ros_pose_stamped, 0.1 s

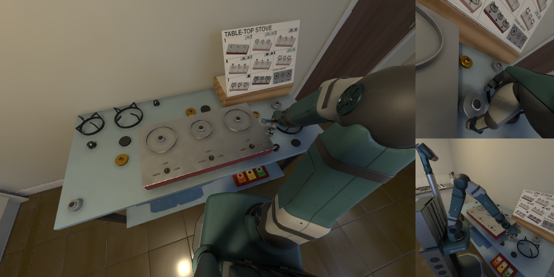R 514 -76 47, 0 0 -100, 98 -19 0, 46, tips 15 5 125, 15 88 126, 6 44 74. Base. Camera 9 183 658, 54 8 -84, 14 -99 0
pose: {position: {x: 0.5139, y: -0.0760, z: 0.0471}, orientation: {x: 0.773, y: 0.635, z: -0.001, w: 0.001}}
gripper: {position: 0.0462}
thumb: {thumb_x: 0.0151, thumb_y: 0.0048, thumb_z: 0.1246}
index: {index_x: 0.0149, index_y: 0.0883, index_z: 0.1256}
middle: {middle_x: 0.0061, middle_y: 0.0438, middle_z: 0.0741}
base: {forward: 0.0000, left: 0.0000, turn_left: 0.000}

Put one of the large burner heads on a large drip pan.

pose: {position: {x: 0.5139, y: -0.0759, z: 0.0400}, orientation: {x: 0.772, y: 0.635, z: -0.001, w: 0.000}}
gripper: {position: 0.0463}
thumb: {thumb_x: 0.0151, thumb_y: 0.0047, thumb_z: 0.1247}
index: {index_x: 0.0150, index_y: 0.0885, index_z: 0.1256}
middle: {middle_x: 0.0058, middle_y: 0.0438, middle_z: 0.0745}
base: {forward: 0.0001, left: 0.0000, turn_left: 0.000}
